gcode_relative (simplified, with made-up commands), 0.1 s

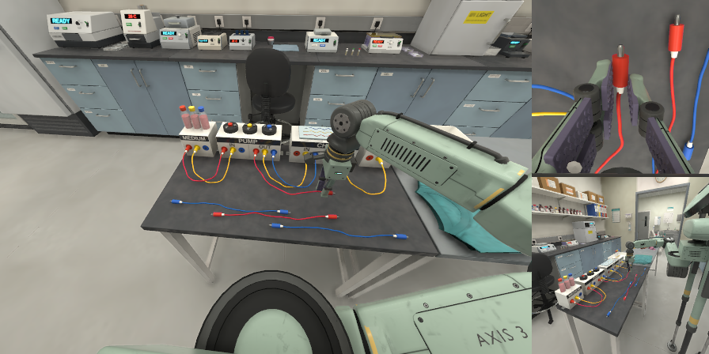R 605 -148 67, 0 1 -100, -100 2 0, 12. Base. Head 5 47. Camera 235 7 510, 68 6 -73, 9 -100 0

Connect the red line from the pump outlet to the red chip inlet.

G91 G1 X7.2 Y4.3 Z3.7 A0.0 B0.0 C4.2 S0.3
